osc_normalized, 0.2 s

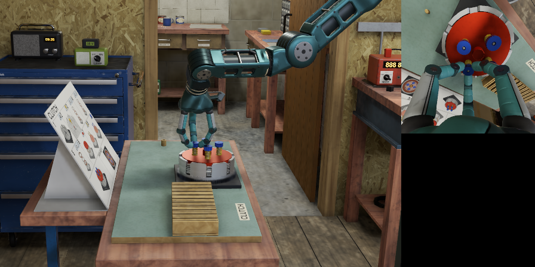R 592 79 121, 0 0 -100, -20 98 0, 17, tips 0 -16 150, 14 8 150, -15 9 150. Base. Camera 555 1655 597, 1 -96 -27, -100 -2 2

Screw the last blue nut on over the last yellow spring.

[0.001, -0.005, 0.000, -0.002, -0.001, -0.365, 0.98, 0.000, -0.028, 0.018, 0.037, 0.025, 0.031, -0.044, 0.025, 0.032, 0.000, 0.000, 0.000]
